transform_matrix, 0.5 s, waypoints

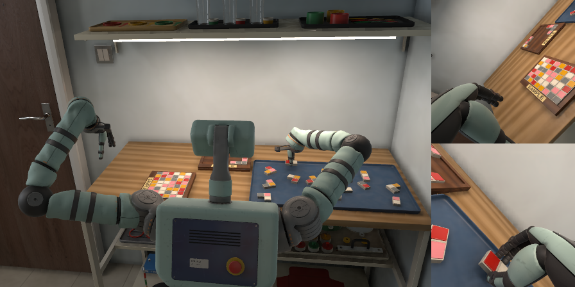R 708 -221 886, 15 1 -99, 99 2 15, 20, tips 13 22 105, 18 55 105, 3 55 105. L 334 418 1092, 0 0 -100, -100 0 0, 81, tips 13 10 103, 18 -89 104, 3 -90 105. Base. Camera -777 -147 1643, 90 15 -41, 15 -99 -3
right matrix: -0.017 0.989 0.146 0.708 1.000 0.016 0.008 -0.221 0.006 0.147 -0.989 0.886; gripper: 0.020; thumb: 0.013 0.022 0.105; index: 0.018 0.055 0.105; middle: 0.003 0.055 0.105
left matrix: 0.002 -1.000 -0.005 0.334 -1.000 -0.002 -0.001 0.418 0.001 0.005 -1.000 1.092; gripper: 0.081; thumb: 0.013 0.010 0.103; index: 0.018 -0.089 0.104; middle: 0.003 -0.090 0.105
base: 0.000 0.000 0.000

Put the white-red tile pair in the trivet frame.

right matrix: -0.002 0.989 0.148 0.708 1.000 0.003 -0.002 -0.220 -0.002 0.148 -0.989 0.887; gripper: 0.006; thumb: 0.013 0.032 0.102; index: 0.018 0.048 0.104; middle: 0.004 0.051 0.104
left matrix: 0.001 -1.000 -0.002 0.334 -1.000 -0.001 -0.001 0.419 0.001 0.002 -1.000 1.092
base: 0.080 0.113 0.001
